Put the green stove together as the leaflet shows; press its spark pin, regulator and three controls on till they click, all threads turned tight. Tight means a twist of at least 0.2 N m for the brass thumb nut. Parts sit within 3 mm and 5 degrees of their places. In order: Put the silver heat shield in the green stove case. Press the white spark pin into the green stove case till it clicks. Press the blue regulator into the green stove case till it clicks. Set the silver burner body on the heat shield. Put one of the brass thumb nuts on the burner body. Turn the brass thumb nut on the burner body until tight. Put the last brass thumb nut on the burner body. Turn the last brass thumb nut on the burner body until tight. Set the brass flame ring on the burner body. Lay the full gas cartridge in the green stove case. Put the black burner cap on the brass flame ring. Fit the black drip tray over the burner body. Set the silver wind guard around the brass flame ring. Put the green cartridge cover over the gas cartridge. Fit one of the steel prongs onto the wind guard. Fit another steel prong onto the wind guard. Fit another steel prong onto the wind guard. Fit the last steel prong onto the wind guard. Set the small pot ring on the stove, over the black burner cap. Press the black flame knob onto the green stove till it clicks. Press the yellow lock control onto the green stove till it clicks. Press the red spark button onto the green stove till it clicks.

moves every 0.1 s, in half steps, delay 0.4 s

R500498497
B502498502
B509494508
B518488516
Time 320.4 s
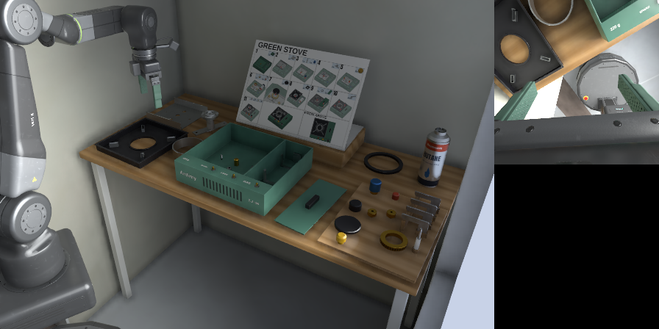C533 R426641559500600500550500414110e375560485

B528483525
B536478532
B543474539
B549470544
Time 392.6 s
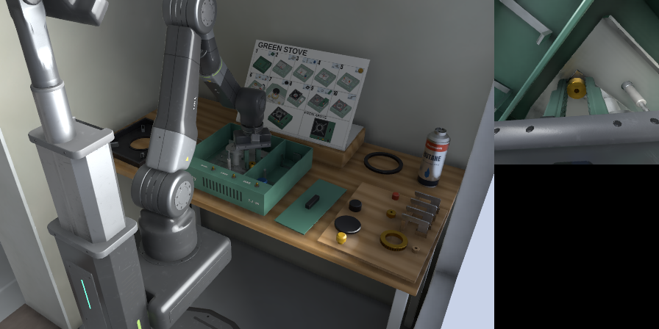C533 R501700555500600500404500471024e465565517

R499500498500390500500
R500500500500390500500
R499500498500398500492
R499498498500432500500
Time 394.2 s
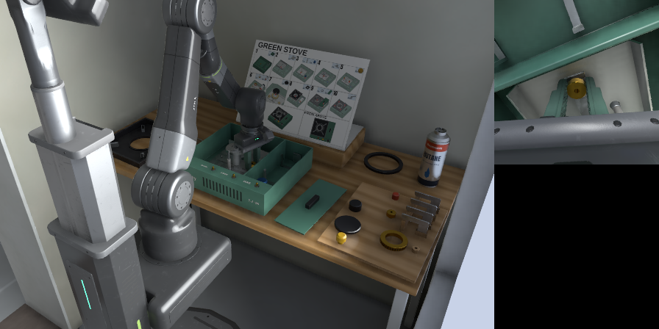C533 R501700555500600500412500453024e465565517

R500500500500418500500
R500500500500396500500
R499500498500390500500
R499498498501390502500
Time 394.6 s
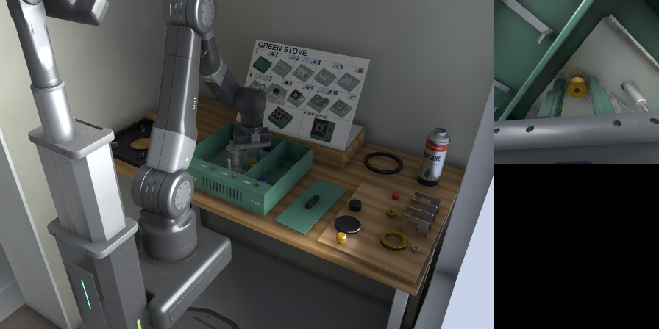C533 R501700555500600500404500471029e465565517

R499498498501390502500
R500498500500390500500
R499500498500398500492
R499500498500432500500
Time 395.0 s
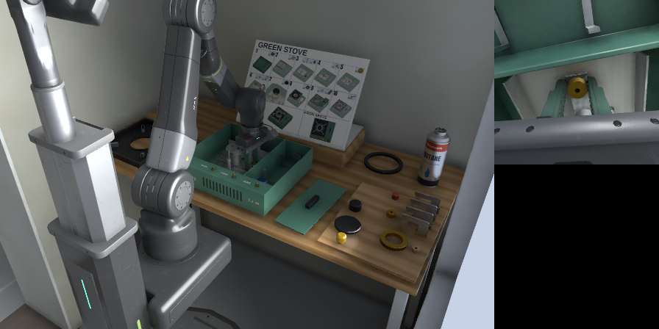C533 R501700555500600500444500417029e465565517

R499500498500470500500
R499498498500490500500
hold
hold
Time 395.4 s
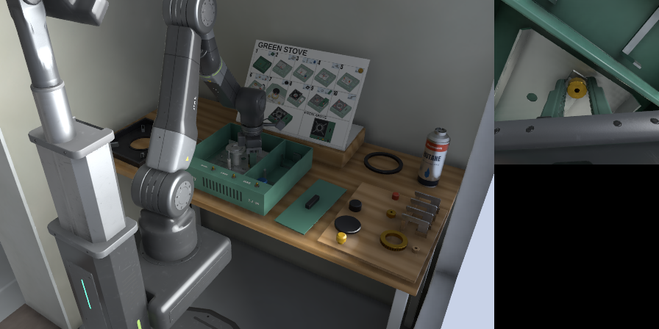C533 R501700555500600500519500402027e465565517

R499498498500502500496
hold
hold
R499498498500544500500
R499498498500588500500
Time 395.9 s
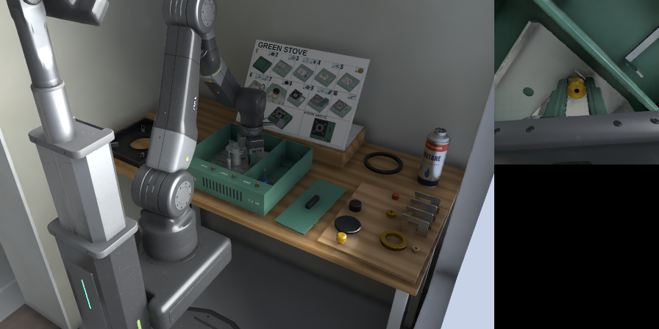C533 R501700555500600500524500403024e465565517

R499498498500608500500
R499498498500610500500
R500498500500610500500
R500498500500608500500
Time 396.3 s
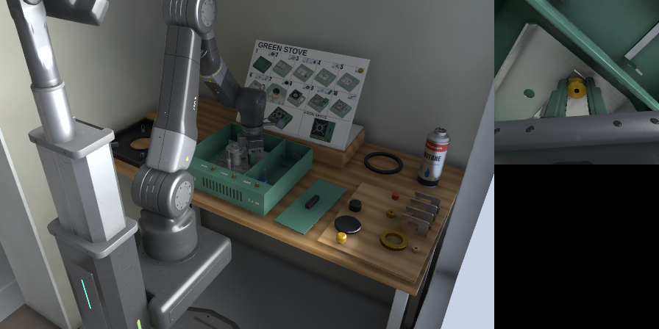C533 R501700555500600500502500400024e465565517

R500498500500608500500
R500498500500602500510
R500498500500570500505
R500498500500524500500
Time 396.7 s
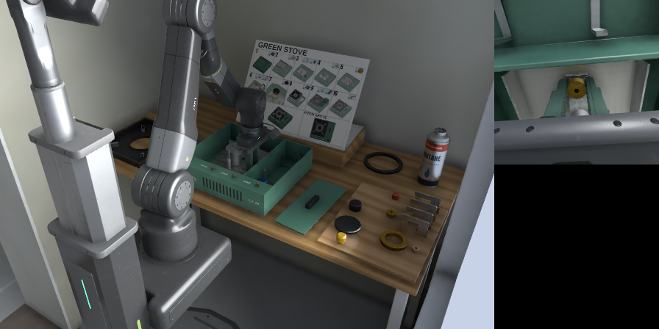C533 R501700555500600500429500429024e465565517

R500498500500464500500
R499500498500418500500
R499500498500396500500
R499500498500390500500
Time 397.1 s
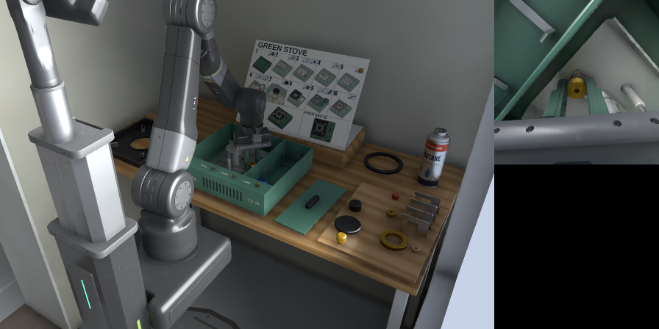C533 R501700555500600500402500481034e465565517

R500498500500390500500
R499498498500390500500
R499500498500390500500
R499500498500398500492
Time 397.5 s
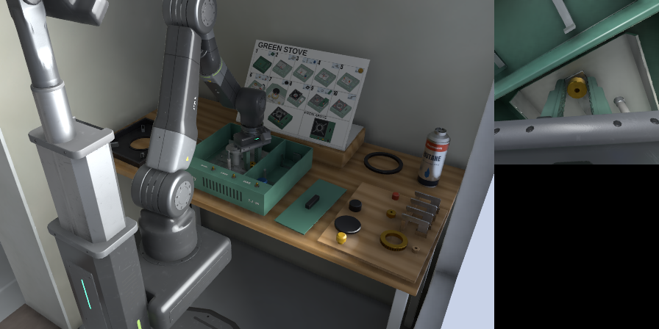C533 R501700555500600500429500430029e465565517

R500500500500432500500
R500498500500476500500
R499498498500536500500
R499498498500584500500
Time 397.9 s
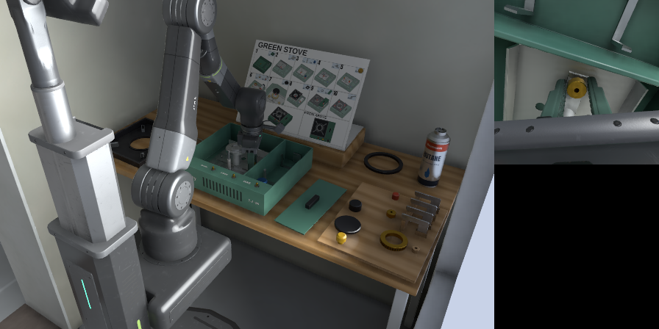C533 R501700555500600500501500400029e465565517

R499500498502604499500
R499500498502608499500
R500498500500610500496
R500498500500610500500
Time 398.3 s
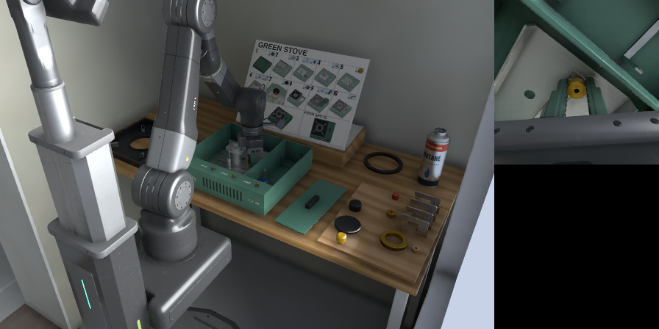C533 R501700555500600500502500400024e465565517

R500498500500610500500
R500498500500602500510
R500498500500568500505
R500498500500524500500
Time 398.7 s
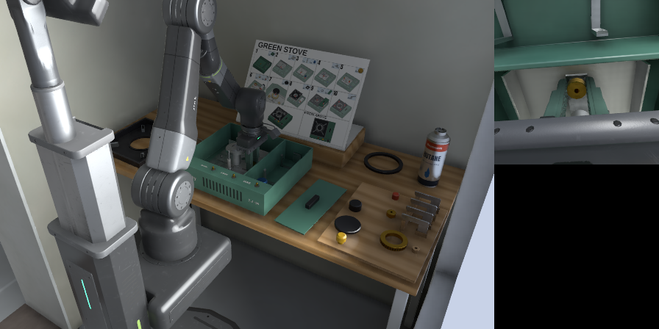C533 R501700555500600500430500429024e465565517

R500498500500466500500
R500500500500418500500
R500500500500394500500
R499500498500390500500
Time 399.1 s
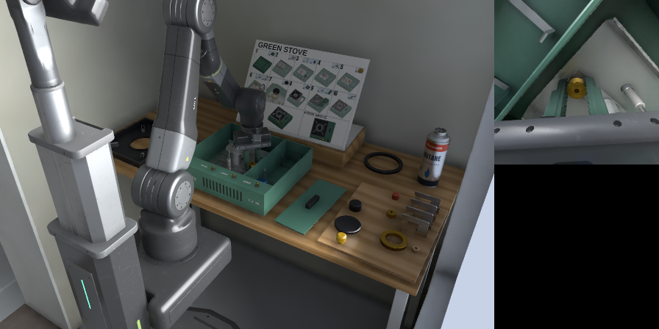C533 R501700555500600500402500481032e465565517

R499498498500390500500
R499498498500390500500
R499498498500390500500
R499500498500398500492
